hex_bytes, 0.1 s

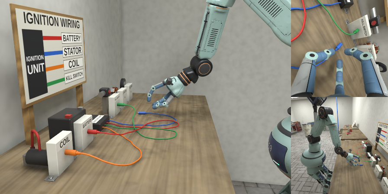R 35 265 1005, -76 64 4, -28 -38 88, 29, tips 0 -22 146, 20 12 147, -20 11 146. Base. Camera 317, 0 23 97, 100 0 0

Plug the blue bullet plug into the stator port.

81D80B86A800800800CB1800800800800800800800800800800800800
